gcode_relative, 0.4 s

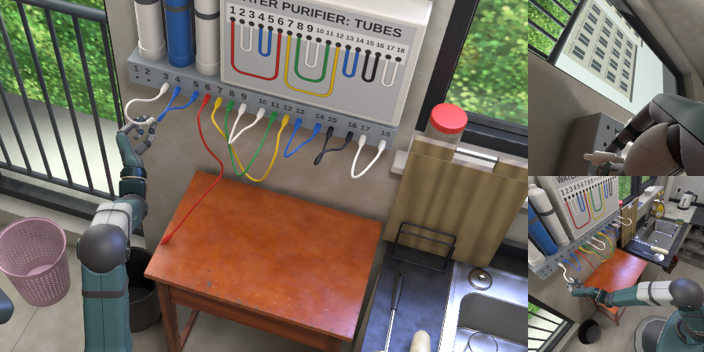R 676 252 369, 97 -19 17, 9 87 48, 2, tips 15 35 124, 17 58 125, 7 45 63. Base. Camera -333 -455 1649, 59 22 -78, 40 -91 4

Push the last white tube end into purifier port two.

G91 G1 X8.5 Y19.1 Z27.8 A3.0 B-14.9 C-1.9 S0.2
M100 (thumb) -0.6 1.4 -0.7
M100 (index) -0.1 -0.5 -0.5
